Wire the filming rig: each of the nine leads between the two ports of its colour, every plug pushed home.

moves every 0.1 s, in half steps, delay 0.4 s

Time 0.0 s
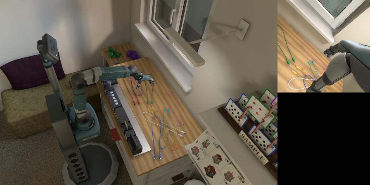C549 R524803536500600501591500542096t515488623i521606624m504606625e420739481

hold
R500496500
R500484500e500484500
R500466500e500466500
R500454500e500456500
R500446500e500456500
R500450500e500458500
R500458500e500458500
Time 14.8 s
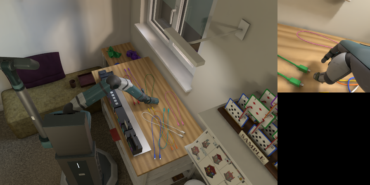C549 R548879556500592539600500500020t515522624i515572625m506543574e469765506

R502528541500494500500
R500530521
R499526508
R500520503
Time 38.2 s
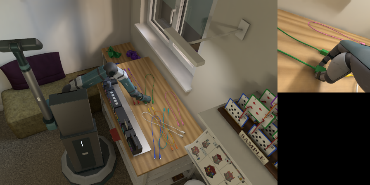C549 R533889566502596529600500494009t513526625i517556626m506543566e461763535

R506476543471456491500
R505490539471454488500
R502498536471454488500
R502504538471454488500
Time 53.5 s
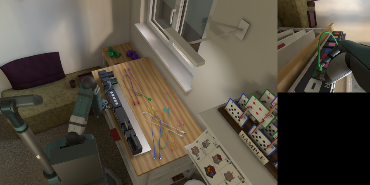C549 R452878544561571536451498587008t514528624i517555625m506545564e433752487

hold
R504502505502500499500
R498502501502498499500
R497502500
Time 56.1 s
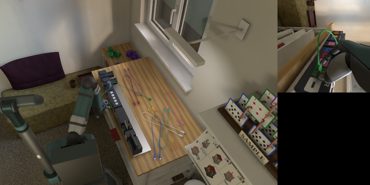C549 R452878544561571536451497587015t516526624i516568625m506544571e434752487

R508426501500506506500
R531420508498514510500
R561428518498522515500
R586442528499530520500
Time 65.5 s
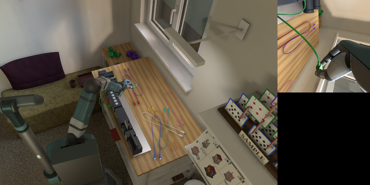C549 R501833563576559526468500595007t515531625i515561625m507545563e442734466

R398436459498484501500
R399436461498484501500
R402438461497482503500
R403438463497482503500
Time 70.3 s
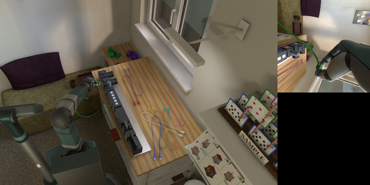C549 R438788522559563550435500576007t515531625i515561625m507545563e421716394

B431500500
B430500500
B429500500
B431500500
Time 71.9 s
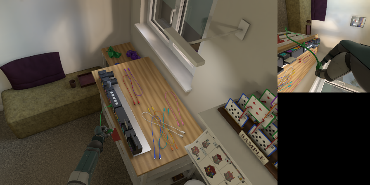C549 R469787423559563551435500576007t515531625i515561625m507545563e451716296

hold
hold
R498502501
R495510515497500503500
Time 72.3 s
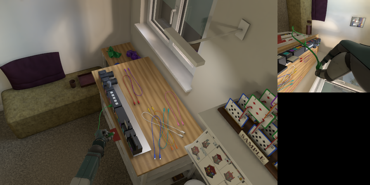C549 R470788419559563550435500576007t515531625i515561625m507545563e452716292

R490522531495500504500
R484542554494500508500
R481560570491502511500
R487580567491502511500
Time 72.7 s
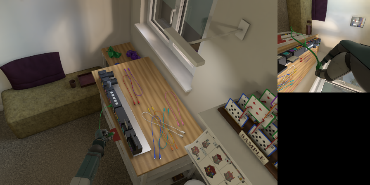C549 R470788419559563550435500576007t515531625i515561625m507545563e452716292

R498596552494504508500
R513608533497504503500
R524616521500506500500t500514496i502487496m500500499
R529622515500506500500
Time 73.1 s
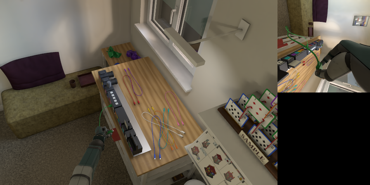C549 R467795427556568548435500576007t515531625i515561625m507545563e453715307

R529622515500506500500
R530618513502506499500
R529616512502506499500
R526612512500506500500
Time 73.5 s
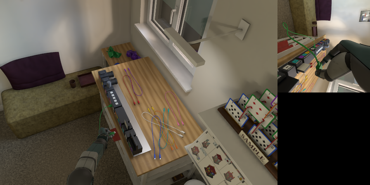C549 R469819438555572542438501579007t515531625i515561625m507545563e455720329

R526604512500506500500
R526596512
R526590512500504500500
R528578513500506500500t502514496
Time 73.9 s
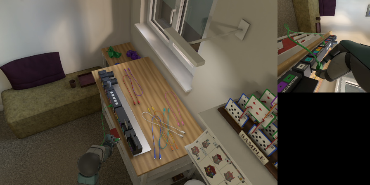C549 R475842440557572540441501581007t514531624i515561626m507545562e459731351

R528560513500506500500
R522540510
R515524505500502500500
R507510502
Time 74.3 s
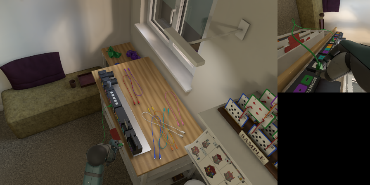C549 R482867444558572538445501583007t514531624i515561626m507545562e464745367

hold
hold
R500500500
hold
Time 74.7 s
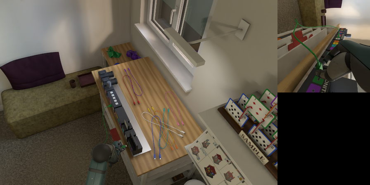C549 R487877446559572536447501585007t514531624i515561626m507545562e467754372

hold
hold
Rt503514496
hold
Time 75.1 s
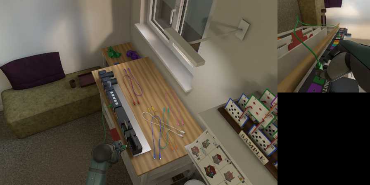C549 R487877446559572536448501585007t514531624i515561626m507545562e467754373

hold
hold
hold
hold
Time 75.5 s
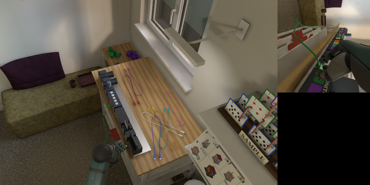C549 R487877446559572536448501585007t514531624i515561626m507545562e467754373

hold
hold
hold
hold
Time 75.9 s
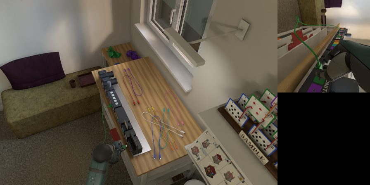C549 R487877446559572536448501585007t515531624i515561626m507545562e467754373

hold
R508500503500502500500
R515502508
R519502510500504500500
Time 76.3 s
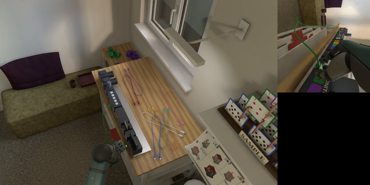C549 R487877446559572536448501585007t515531624i515561626m507545562e467754373

R521502511
R516502510500504500500
R510500505
R508498503
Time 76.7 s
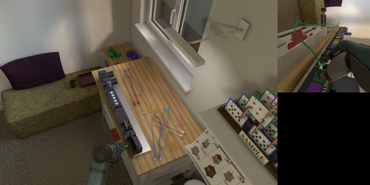C549 R489878447560572535448501586007t515531624i515561626m507545562e468755373

R508498503
R508500503
R508500503
R508500503500502500500
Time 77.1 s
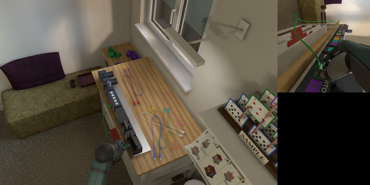C549 R492878448560572534450501587007t515531624i515561626m507545562e469756373

R510502505
R508502503
hold
Rt498513496
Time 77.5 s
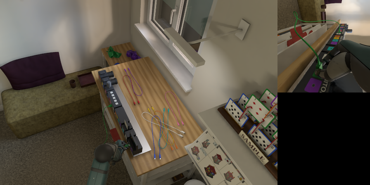C549 R493878449561572534451501587006t517532624i515561626m507545562e470756373

hold
hold
hold
R510502502499496493500t498517495i503482494m500500501
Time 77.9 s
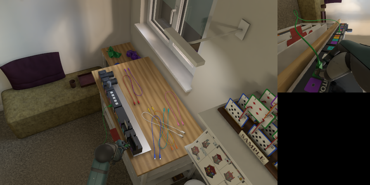C549 R493878449561572533451501587006t518532624i515561626m507545562e470756373

R513502502497492487500t500528488i506470486m500500502
R512502505496494490500t501538481i508461478
R512502505499498496500i508460477m499500500
R512502505
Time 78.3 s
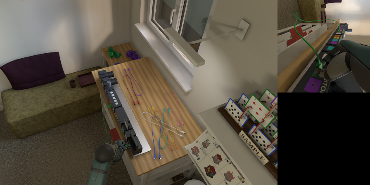C549 R493878449561572533451501587006t517532624i515562626m507545562e470756373

R517502507m500500499
R519502507500502500500
R521502508t503537481i508460478
R522504510502502499500
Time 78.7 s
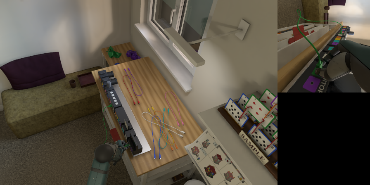C549 R494877449563569535447506585004t518534624i516562626m507545564e470756373

hold
R512504505
R505504503500500500500
R504504505
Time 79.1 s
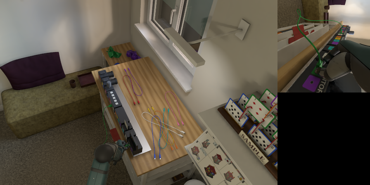C549 R494877449563569534448506585004t519535624i516562626m507545563e470756373

R505502503502500499500
R505502503
hold
R507502502499500498500
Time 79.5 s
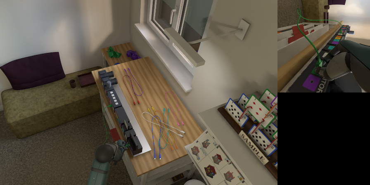C549 R495877449563569534448506585003t521535623i515562626m507545563e470756373

R511500504498496494500
R515500502496494490500
R520500504498496491500
R522500507499500496500
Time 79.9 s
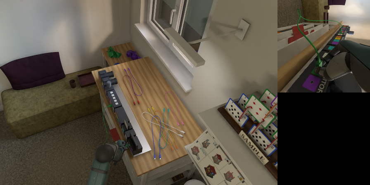C549 R495877449564569535448505585003t521535623i515562626m507545563e470756373

R525500510
R528500510
R526502509502504499500
hold
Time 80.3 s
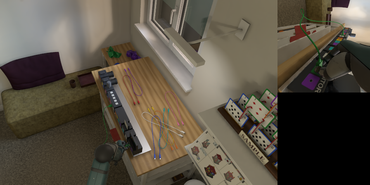C549 R495877449566567536445510583003t522537623i515563626m507545563e470756373

R510502505503500500500
R498502501
R496502498500498500500
hold
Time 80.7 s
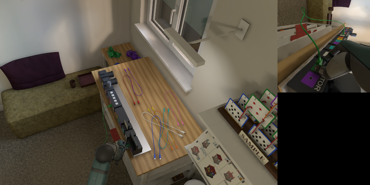C549 R497877449566566535445511583001t524539622i515565626m507545563e471756373

R497500500
hold
hold
hold
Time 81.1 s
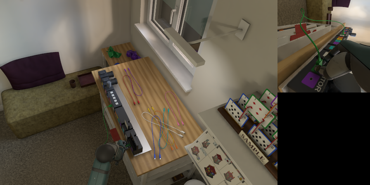C549 R497877449566566535445511583002t523538623i515565626m507545563e471756373

Rt498526488i506466485
Rt499509497i502488497
Rt500499500i500501500
R499500498t500497500i499503500
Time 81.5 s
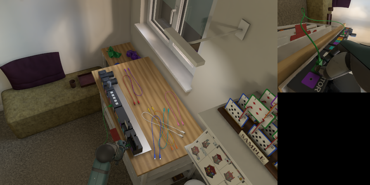C549 R496877449566566535445511583002t523538623i515564626m507545563e471756373

Rt500496500i500505500
R500500500t496492500i500504499m500498503
Rt494493501i501501499m500497505
Rt494495501i501498499m499499509
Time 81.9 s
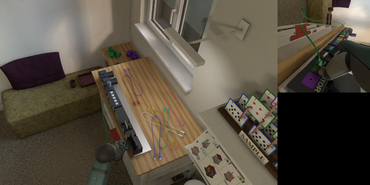C549 R496877449566566535445511583005t523536623i515566627m507545563e471756373

Rt495498501m499500506
R496494498i500498500m500500503
R495488497t497499500m500500502
R489476494500498500500m500500502
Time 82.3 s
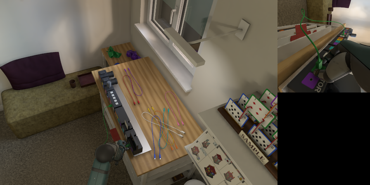C549 R496877449566566535445511583012t519529624i515569626m507542567e471756373

R484464490
R484448490501498502500m500501502
R486436491501500504500
R493434492499508511500
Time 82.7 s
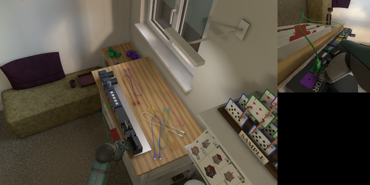C549 R495875449566566536444511582013t515527624i515568626m506542572e470755372

R499436493500516521500
R505444493501526531500
R510454494499534538500
R512458495499538541500
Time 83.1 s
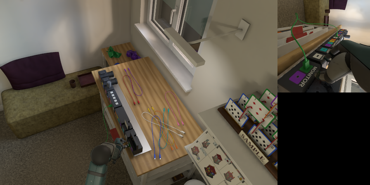C549 R492864447564568536444509582013t515527624i515567626m506543574e468746367

R512460495502538541500
R513460494503540540500
R515460492502540538500
R515460492500542540500
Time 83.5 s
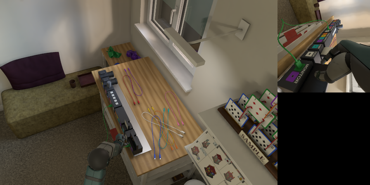C549 R493853445552582524462498592014t515527624i515567626m506543574e467737358

R513462491502542538500
R513462491503542537500
R513462491503542537500
R513464491502542536500
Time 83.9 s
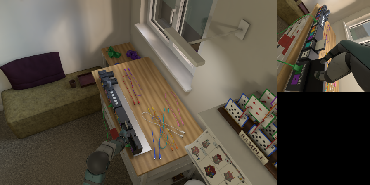C549 R494845443531594512493489599014t515527624i515567626m506543574e467732352

R513468491501538531500
R509476492501528523500
R506484495502518514500
R503494497501510507500
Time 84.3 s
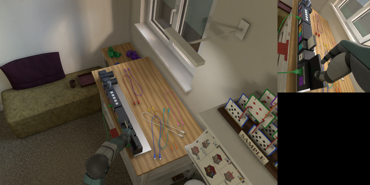C549 R496837441506599508527490596014t515527624i515567626m506543574e467729346

R503498500
hold
hold
hold
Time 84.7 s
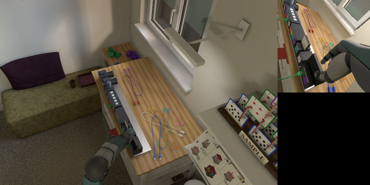C549 R497832440493599510546495589014t515527624i515567626m506543574e467727343

B504500500
B512500500
B521500500
B529500500
B537500500
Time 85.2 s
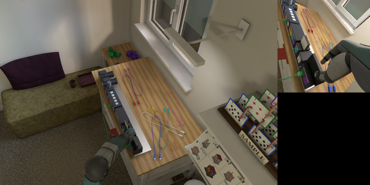C549 R497832440492599510547495588014t515527624i515567626m506543574e468727343

B544500500
B551500501
B557500501
B561500501
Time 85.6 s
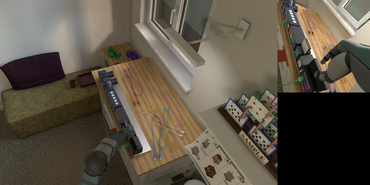C549 R495832447492599510547495588014t515527624i515567626m506543574e465727350

B565500500
B568500500
B570500500
B571500500
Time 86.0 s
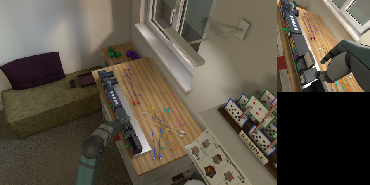C549 R488832468492599510547495588014t515527624i515567626m506543574e459727371

B570500500
B569500501
B567500501
B563500500
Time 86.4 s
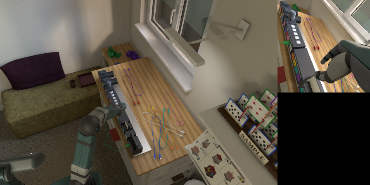C549 R480832496492599510546495588014t515527624i515567626m506543574e450727399

B559500500
B554500500
B548500500
B540500500
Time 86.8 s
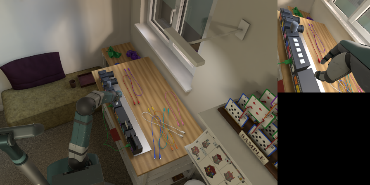C549 R471832525492599510546495588014t515527624i515567626m506543574e441727427

B533500500
B525500500
B516500500
B508500500
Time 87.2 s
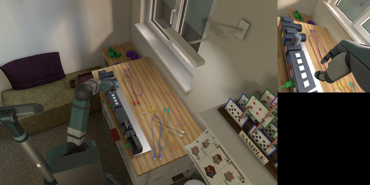C549 R464832545492599510546495588014t515527624i515567626m506543574e434727450

hold
hold
hold
hold
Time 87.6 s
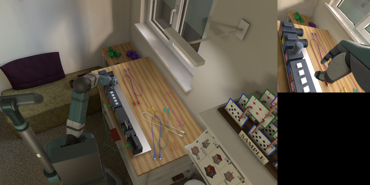C549 R460832559492599509546495588014t515527624i515567626m506543574e431727461

R506502495498506504500
R512504487496516511500
R521508479494528521500
R530512471491538526500
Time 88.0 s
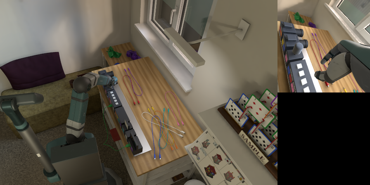C549 R460832559492599510546495588014t515527624i515567626m506543574e431727462

R535514464491544529500
R540514457491550529500
R546514449491552529500
R550512442491552526500
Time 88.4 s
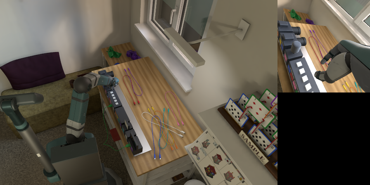C549 R462833557487599509554499584014t515527624i515567626m506543574e432727461

R555512436491552524500
R557510431491552524500
R557510429492552521500
R557510429492554521500
